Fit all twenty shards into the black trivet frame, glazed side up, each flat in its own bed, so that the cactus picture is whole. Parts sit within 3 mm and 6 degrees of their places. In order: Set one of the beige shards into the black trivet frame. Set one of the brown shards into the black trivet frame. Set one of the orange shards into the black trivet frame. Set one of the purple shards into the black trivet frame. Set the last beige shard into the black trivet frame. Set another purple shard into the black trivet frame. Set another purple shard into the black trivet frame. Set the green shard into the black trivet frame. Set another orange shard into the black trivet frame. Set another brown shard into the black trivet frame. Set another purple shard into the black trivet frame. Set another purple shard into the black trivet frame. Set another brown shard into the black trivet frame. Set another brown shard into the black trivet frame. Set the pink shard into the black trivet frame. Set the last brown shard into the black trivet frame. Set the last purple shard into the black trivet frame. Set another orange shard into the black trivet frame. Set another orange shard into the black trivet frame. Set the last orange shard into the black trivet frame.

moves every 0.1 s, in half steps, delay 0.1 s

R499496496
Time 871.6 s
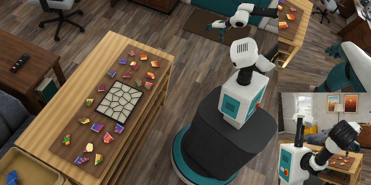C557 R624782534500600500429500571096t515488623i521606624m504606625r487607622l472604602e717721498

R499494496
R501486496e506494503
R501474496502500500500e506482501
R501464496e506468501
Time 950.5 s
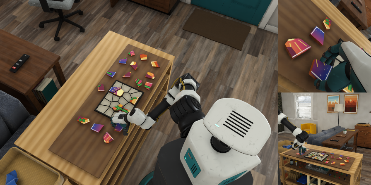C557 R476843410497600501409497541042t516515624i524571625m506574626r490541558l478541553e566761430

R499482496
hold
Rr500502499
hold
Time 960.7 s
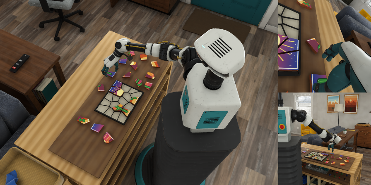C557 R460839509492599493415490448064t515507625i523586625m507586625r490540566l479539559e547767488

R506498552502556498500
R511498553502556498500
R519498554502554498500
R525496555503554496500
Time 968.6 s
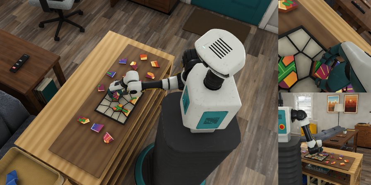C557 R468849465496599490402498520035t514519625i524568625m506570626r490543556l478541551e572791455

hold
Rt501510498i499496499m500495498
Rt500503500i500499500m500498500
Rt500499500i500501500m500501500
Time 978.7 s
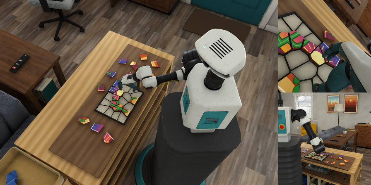C557 R488839474499600500403499525068t516505625i524588626m507588625r490540566l479539559e593780469

R549498547500560500500
R549498549500560498500
R549498549502558498500
R549500549502560498500
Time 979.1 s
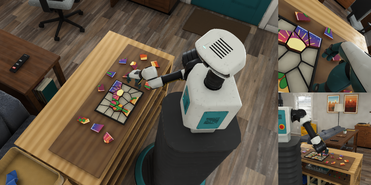C557 R500839485499600500426499567068t516505625i524588626m507588625r490540566l479539559e598776472

R549500547500560498500
R549498547500560500500
R549498547502560500500
R549500547502558498500
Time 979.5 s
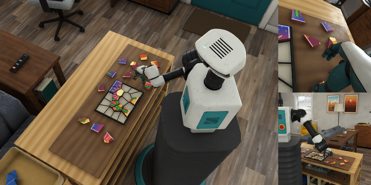C557 R511839496499600501462499592068t516505625i524588626m507588625r490540566l479539559e600772476

R549500547500558498500
R547502546500558498500
R540510539500550498500
R531518532500540498500
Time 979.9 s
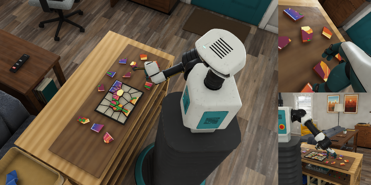C557 R522840506499600502504498600068t516505625i524588626m507588625r490540566l479539559e598767483

R521520520500526498500
R511514508500514498500
R502506500
hold
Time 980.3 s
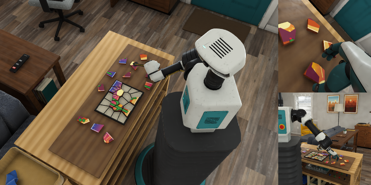C557 R527844512501600502525498597068t516505625i524588626m507588625r490540566l479539559e596768483

R498498498
hold
R498500498t499504500i500495500m500495500
R498508498
R498518498m500495500
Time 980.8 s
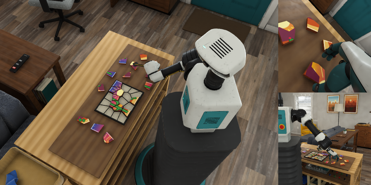C557 R527844512501600502525498597068t515505625i524588626m507588625r490540566l479539559e596768483

R498524498t500503500i500495500m500495500
R496524497t500503500i500495500m500495500
R498518498t500504500i500495500m500495500
R498510498t500504500i500495500m500495500
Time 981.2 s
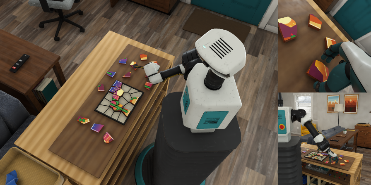C557 R527849512501600502525498597056t515510625i524581626m507581625r490540566l479539559e596773478

Rt500504500i500495500m500495500
Rt500504500i500494500m500495500
Rt500504500i500494500m500495500
Rt500505500i499494500m500495500
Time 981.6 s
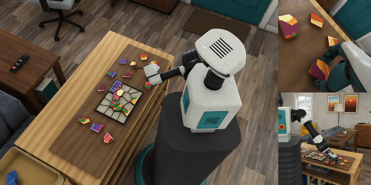C557 R527851511501600502525498597044t515515625i524574626m507574625r490540566l479539559e595774477

Rt500500499i499500500m500495500
Rt501502499i499498499m500499499
Rt501507499i500496499m500498499r500500499l500500499
Rt501513499i500494499m500497499r500500497l500500497
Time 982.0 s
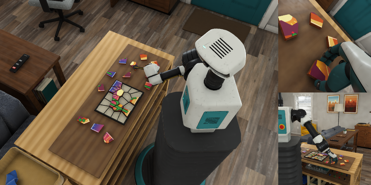C557 R527851511501600502525498597042t515514624i524572626m507570626r490540566l479539559e595774477

Rt501514499i500493499m500495499l501500497
Rr500500497
Rt500512498i499492498m499494498r500500497l501501498
Rl500500498
